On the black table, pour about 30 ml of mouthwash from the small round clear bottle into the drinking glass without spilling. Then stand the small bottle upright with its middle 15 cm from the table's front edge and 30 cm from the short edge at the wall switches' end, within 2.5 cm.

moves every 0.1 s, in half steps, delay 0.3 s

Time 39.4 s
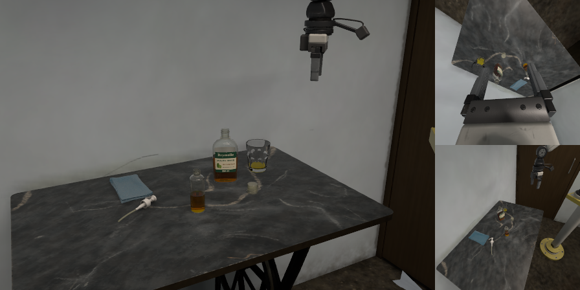C519 R558543495500600500468500405068

hold
R496502499498504498500
R492506501497512493500
R484514501496524489500
R475518502494534485500
R469526503489542480500
R463532502486548477500
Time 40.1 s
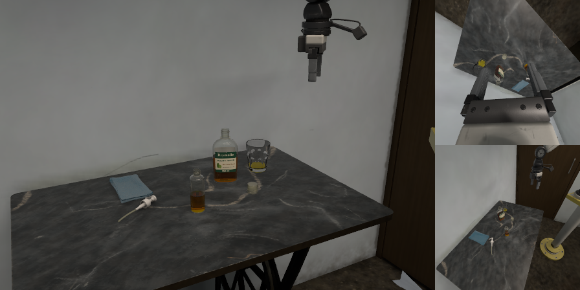C519 R556544496504600498460500408068

R457536501483552479500
R457538501481554481500
R455540503479554482500
R455542503476552484500
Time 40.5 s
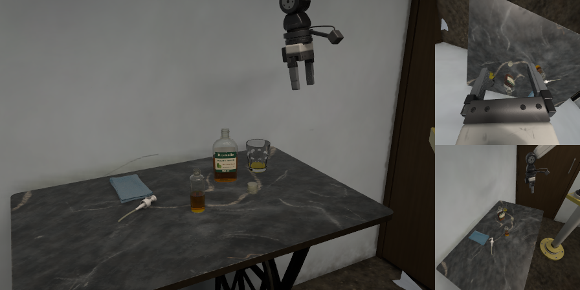C519 R550549496515598487436500423068

R453544502476552486500
R453546502474552488500
R451548502473552491500
R449550502473552493500
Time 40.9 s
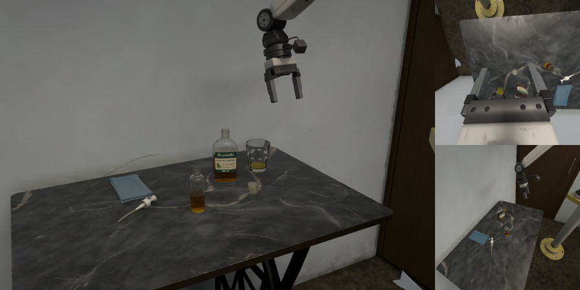C519 R541558496518592465411500454068

R449550502472552497500
R449552504474552500500
R448554506473552502500
R446556505473552504500
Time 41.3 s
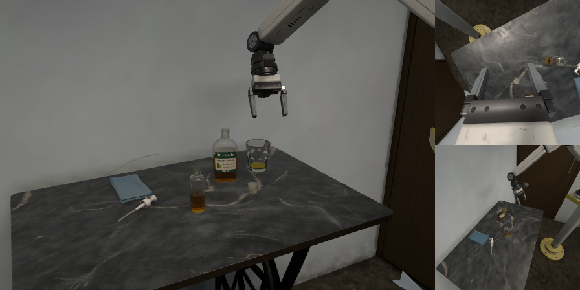C519 R530568497506582443401500490068

R446556505474552508500
R446558505476552510500
R448560506476550512500
R448562506475550514500
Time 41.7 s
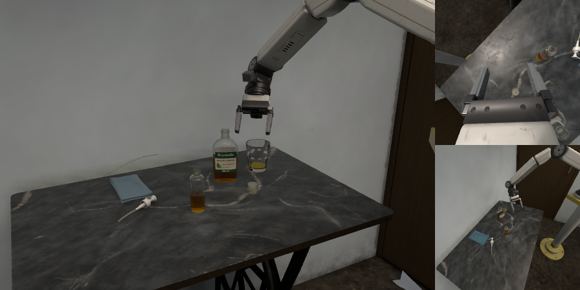C519 R518581498476567429405500532068

R446564505479550517500
R448564506481550517500
R453562502483546517500
R462556500485542516500
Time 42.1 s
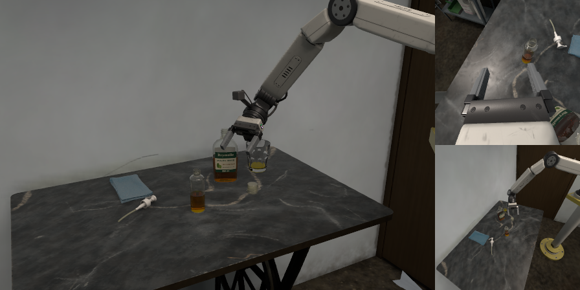C519 R508592499449553432420500560068

R472544497490532513500
R482530497494522509500
R490516498497512506500
R494508499
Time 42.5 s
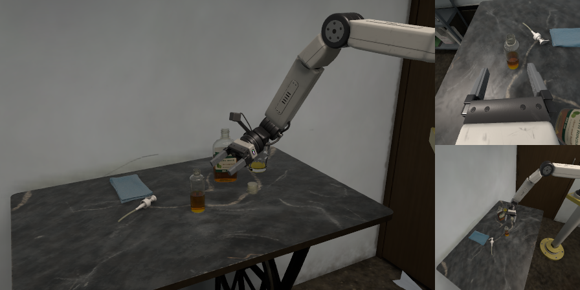C519 R499606500423537449445501583068

R498502500500502502500
hold
R500500500
hold
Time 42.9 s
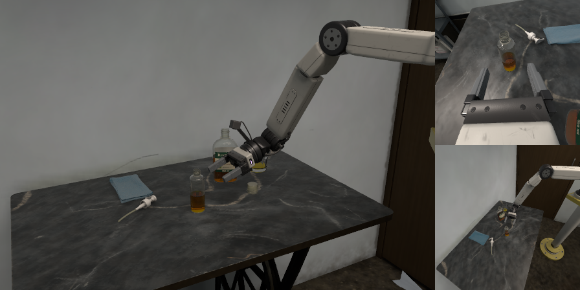C519 R497608500419534453450500586068

hold
R487508492500500500497
R472518483
R458528475500500500497
R448532469
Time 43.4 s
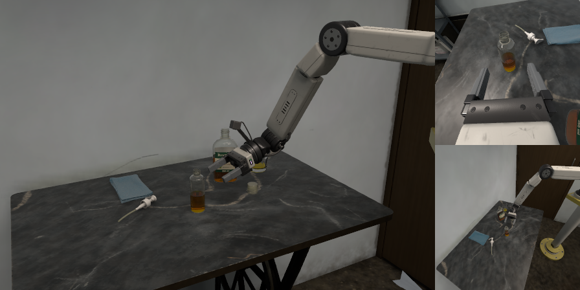C519 R496608499419534453450500587065

R449530467500500500497
R454526470
R463518478500500500497
R470514483
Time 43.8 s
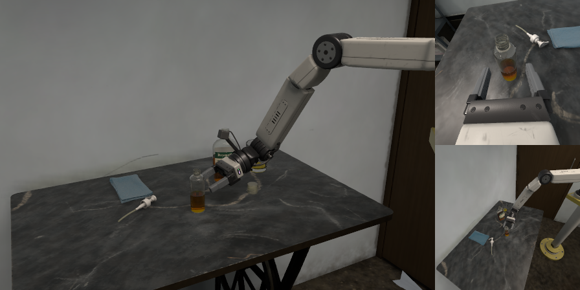C519 R486615493419534453450500586059

R483508491500500500497
hold
R500498502500500500497
hold
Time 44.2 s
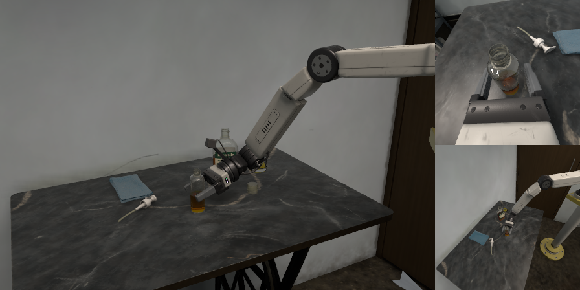C519 R480618489419534453450500586053

R500500500500500500497
R500500500
R500500500500500500497
hold
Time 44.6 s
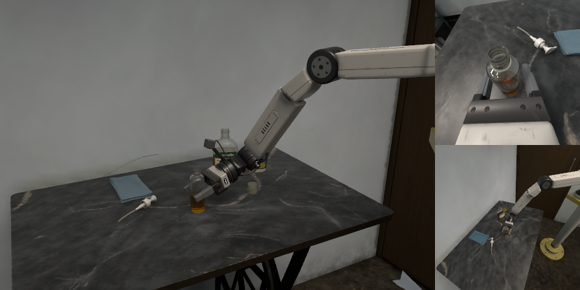C519 R480618490419534453450500586047

R500500500500500500497
hold
R500500500500500500497
hold
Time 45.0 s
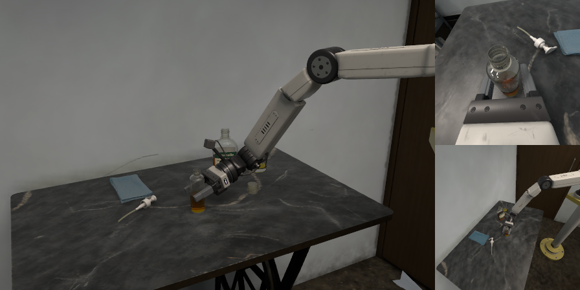C519 R480618490419534453450500586041

R500500500500500500497
hold
R500500500500500500497
hold
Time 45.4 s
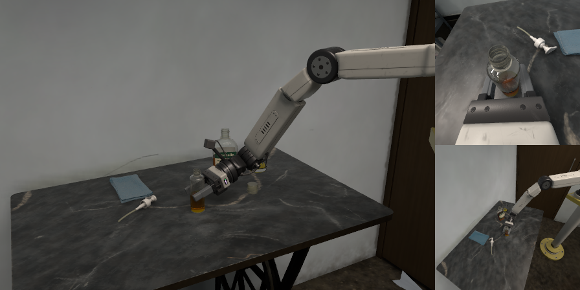C519 R480618490419534453450500586037

hold
R502490500
R504476501
R512456504494504497500
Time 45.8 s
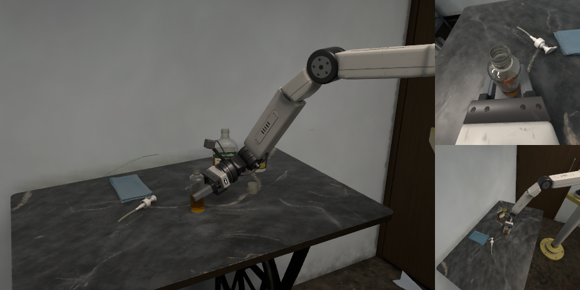C519 R480618490419534453450500586036

R525440506487506492500
R544434517478510486500
R564442531471512481500
R578456543465514480500
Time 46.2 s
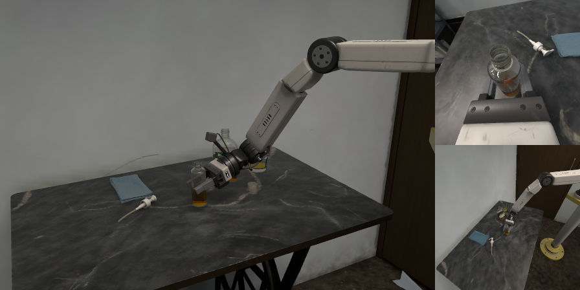C519 R482611490418534453451503587036

R583470550463516480500
R582484556463516478500
R579492562463516478500
R576500567463516478500
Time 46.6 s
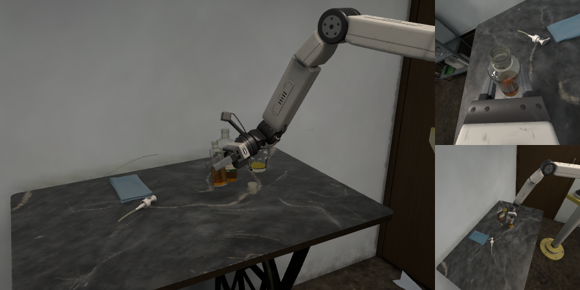C519 R496600497418534453461528588036

R573504571463516478500
R567508574461516477500
R562510577461516477500
R556512578461516477500
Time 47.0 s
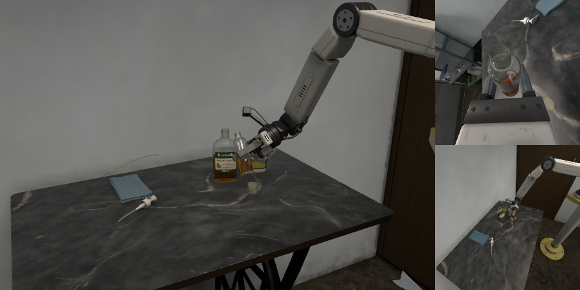C519 R512599510418534454479556580036

R547510581461518477500
R536510577463516478500
R525508569467514480500
R516506553472512483500
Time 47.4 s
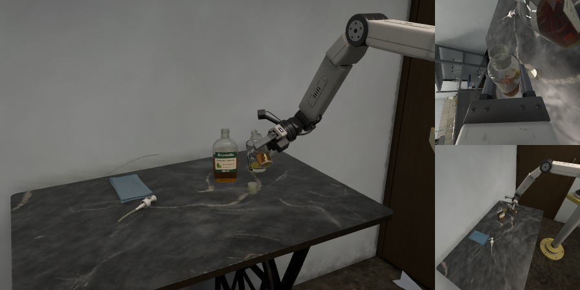C519 R526601528418534454500581559036

R508504538480510489500
R502502523489506494500
hold
hold
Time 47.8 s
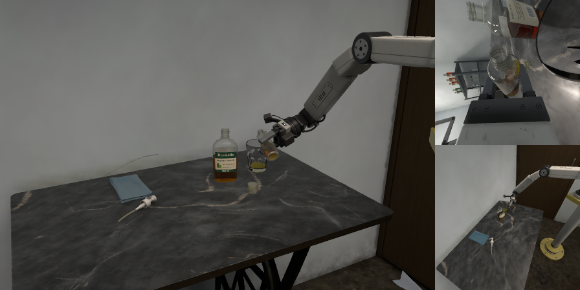C519 R530603539418534454514590542036

R500500500500500500500
hold
R500500500498500500500
R498500500493504495500
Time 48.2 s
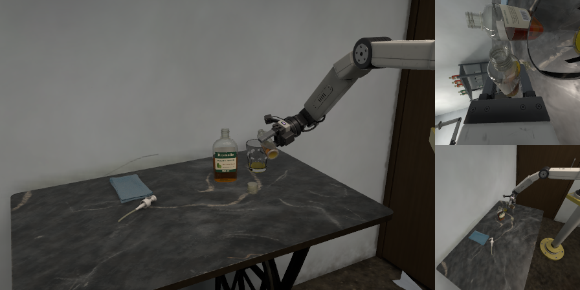C519 R531603541418534454516591539036

R496500497485506491500
R494500497478510486500
R494500497472512483500
R494498499472512485500
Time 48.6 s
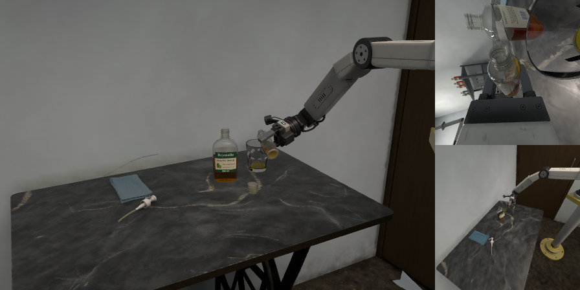C519 R530603541418534454520592534036

R494500499476510488500
R494500499482508489500
R496498499485506491500
R498496500489504494500
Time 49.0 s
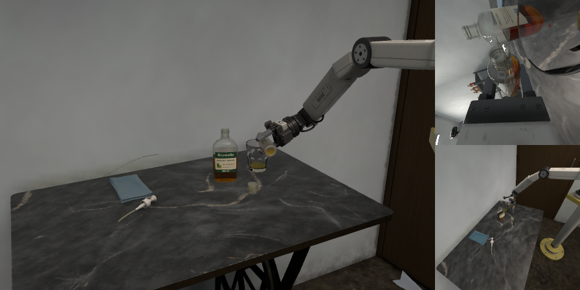C519 R529603541418534454530594516036

R498498500491504494500
R498498502
R498498500496502497500
hold
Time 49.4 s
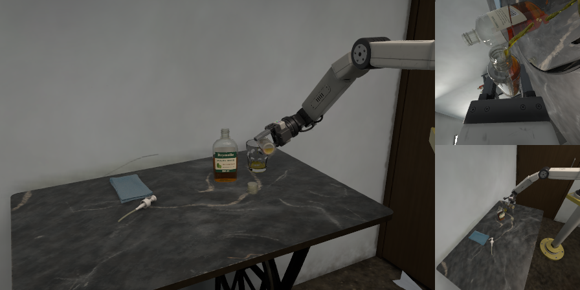C519 R528602541418534454537593504036

R500498500496500497500
hold
R500500502496502499500
R498500500496502499500
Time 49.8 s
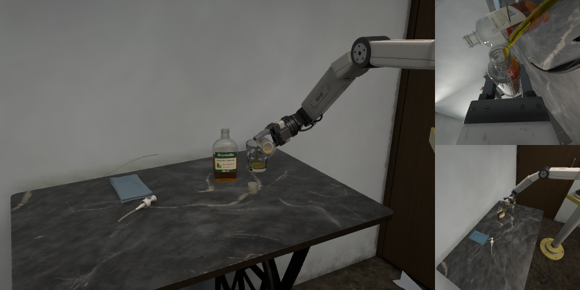C519 R528602541418534454538592501036

R498498500496502497500
hold
R500498502496502497500
R500498500
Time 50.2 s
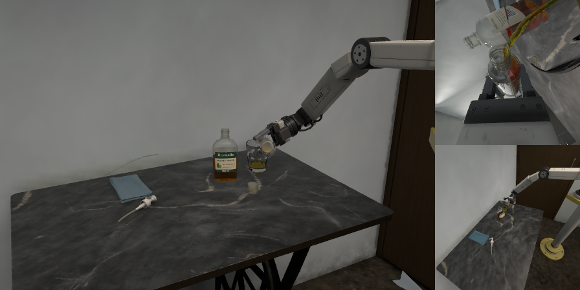C519 R528602541418534454539592498036

R500498500496502497500
R498498500496502497500
R498496502
R498496502496500499500
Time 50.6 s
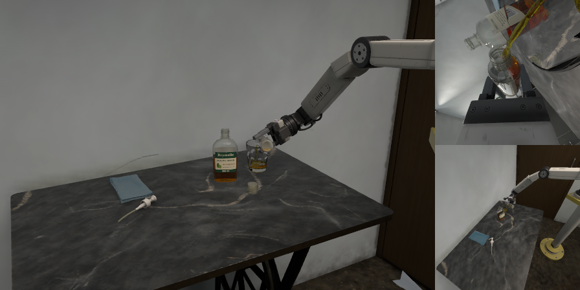C519 R528602541418534454541591496036

R500496500496502497500
R500498500496502497500
R500498500496502497500
R498498500
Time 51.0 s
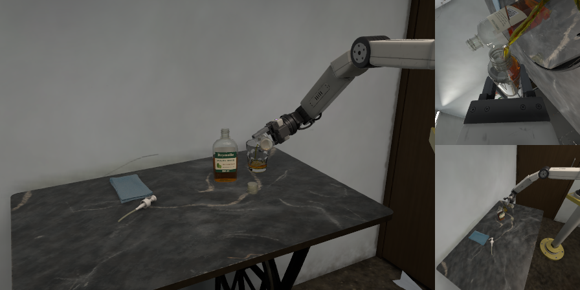C519 R527601541418534454542591493036

R498498500496500499500
R500498502498500500500
hold
R500500500
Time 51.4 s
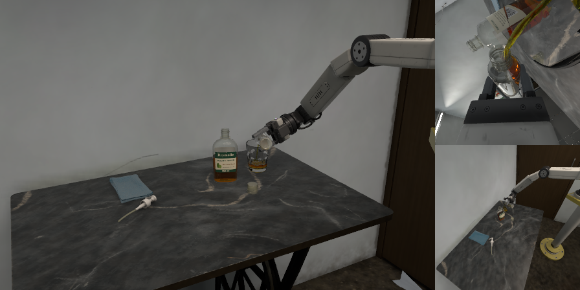C519 R527600541418534454543590491036

hold
hold
hold
R502500500507498505500
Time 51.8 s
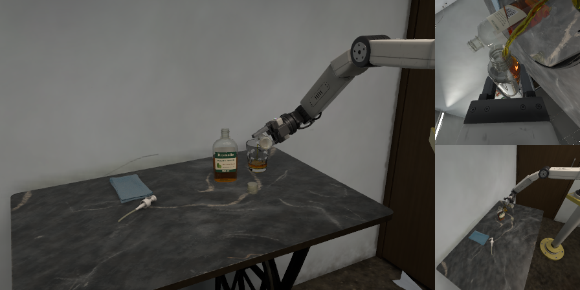C519 R527600541418534454543590490036

R506500499517494509500
R508498499526488514500
R510496500535484520500
R512496500542482525500
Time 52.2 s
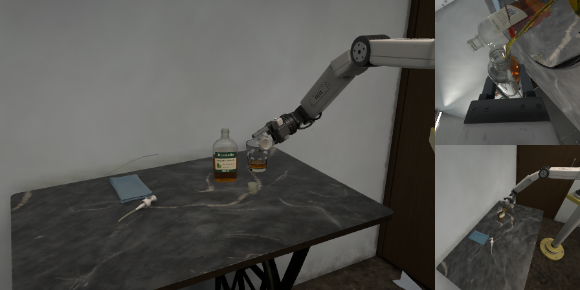C519 R528600541418534454540591496036

R509496495546482528500
R501494472544482526500
R489492445544482526500
R474490427542482525500
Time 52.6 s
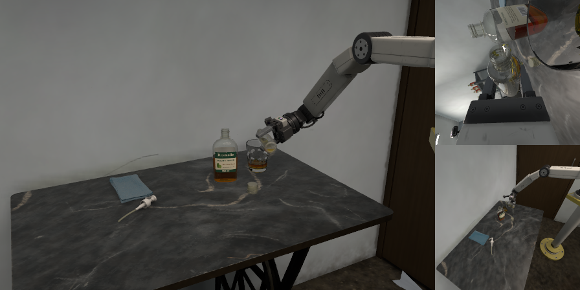C519 R530600540418534454523593527036

R461490419543482523500
R449492415541482523500
R441492413541484523500
R435494414539486523500
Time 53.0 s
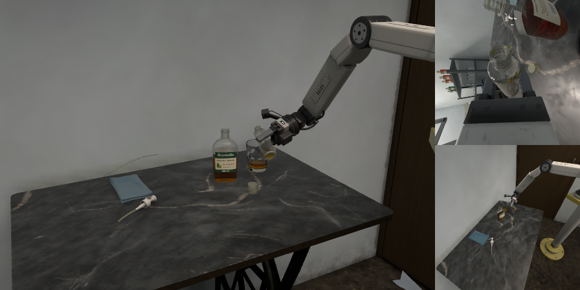C519 R525598527418534455503582557036

R431494414535486520500
R429496413533486520500
R425498415533488520500
R423500414532488517500
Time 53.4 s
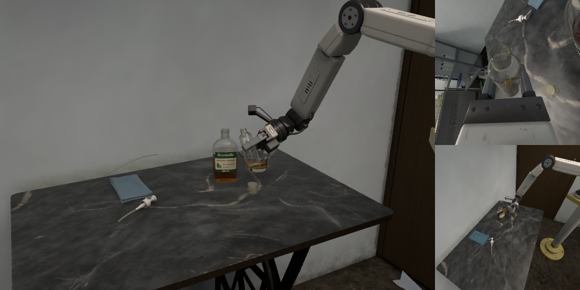C519 R513597511417534455486565575036

R421502414530488515500
R419504414530490515500
R419506414528490517500
R419510414526492514500
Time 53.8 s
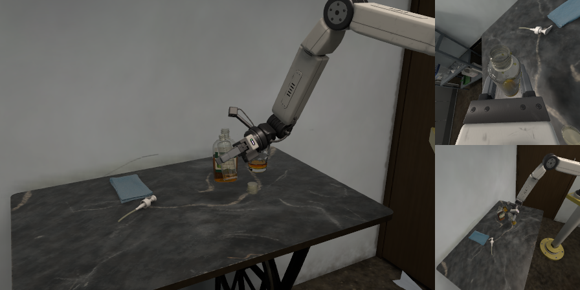C519 R495596491417534456471540587036

R417514413524492514500
R417518411524492512500
R419526414522492512500
R424538419519494509500
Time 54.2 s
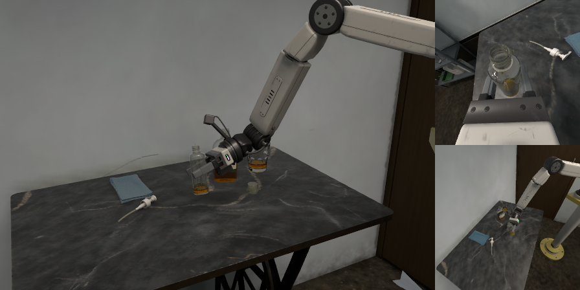C519 R479598475416534457463521590036

R433548428515496509500
R450552447509498506500
R469554466506498503500
R485546483
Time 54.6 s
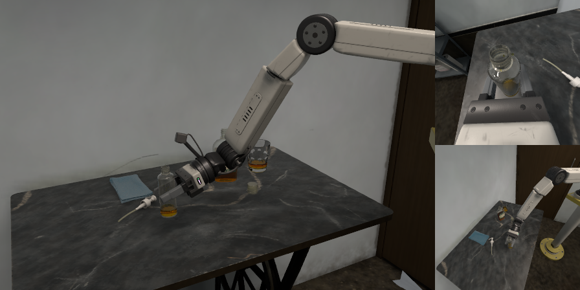C519 R461606456416534458456503590036

R495536493
R500526500
R500518500
R500508500
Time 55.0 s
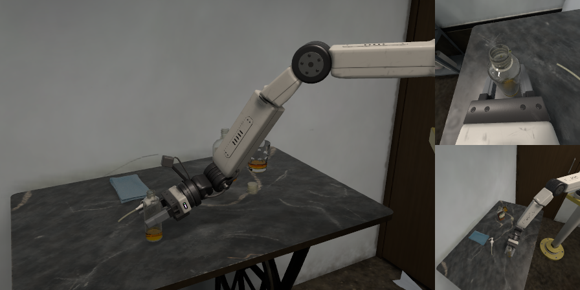C519 R456615451416534458455500590036

R500504500
hold
hold
R502502500500500500532
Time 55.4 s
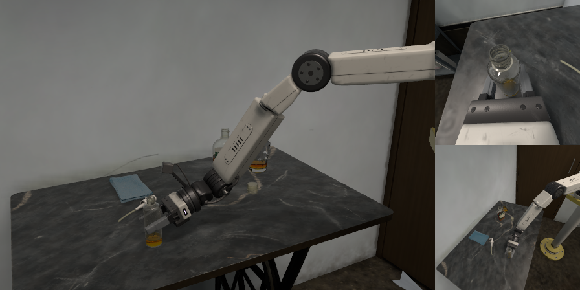C519 R456618451416534458456500590036

hold
hold
hold
hold
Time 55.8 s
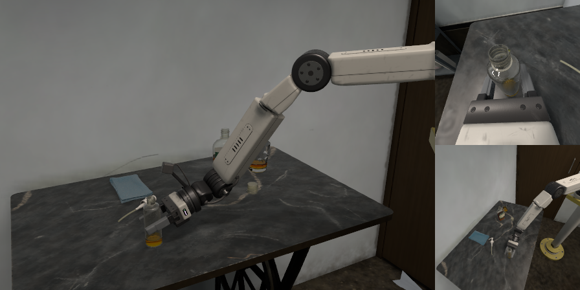C519 R457618451416534458456500590062

R511494506
R526486514
R545474524
R558462530
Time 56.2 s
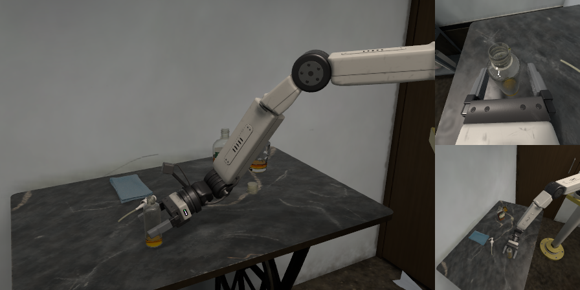C519 R457618451416534458456500590068

R567444535
R567428533
R554422527
R539428521
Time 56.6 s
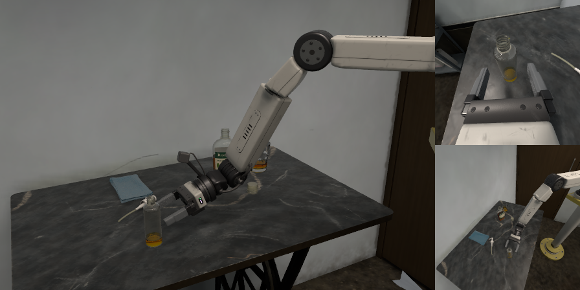C519 R467612456416534458456500590068

R524444512
R513462506
R504480501
hold
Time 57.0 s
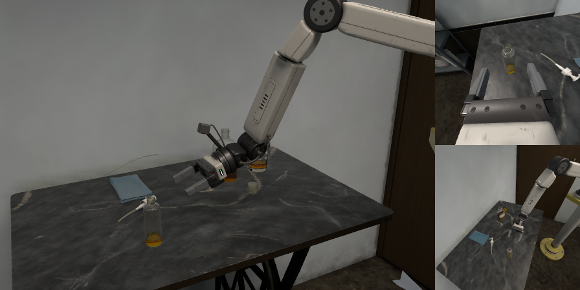C519 R478595462416534458456500590068

R500500500
hold
hold
hold
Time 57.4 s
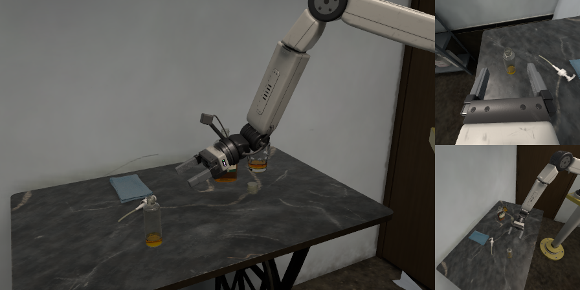C519 R479593462416534458456500590068

hold
hold
hold
hold
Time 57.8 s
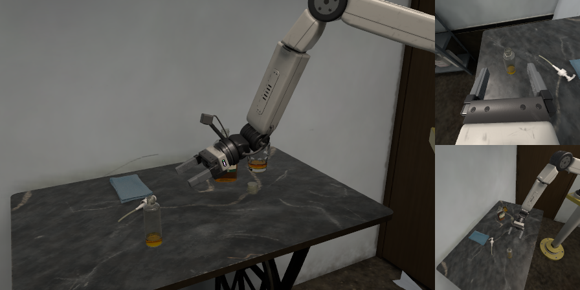C519 R479593462416534458456500590068

hold
hold
hold
hold
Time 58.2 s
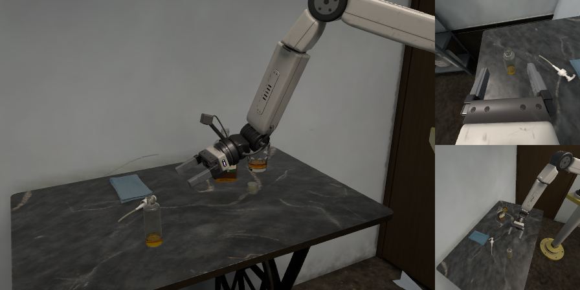C519 R479593462416534458456500590068

hold
hold
hold
hold
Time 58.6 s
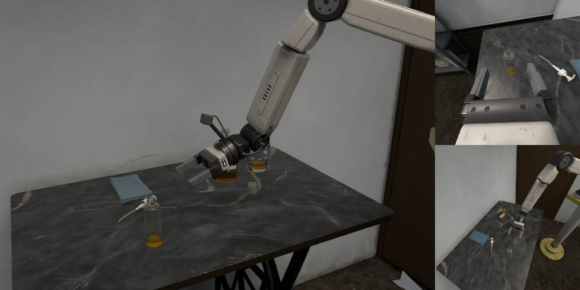C519 R479593462416534458456500590068

hold
hold
hold
hold
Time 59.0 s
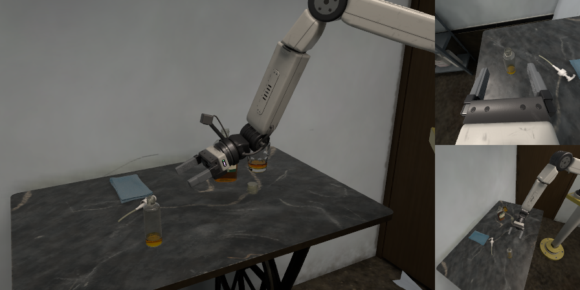C519 R479593462416534458456500590068

done
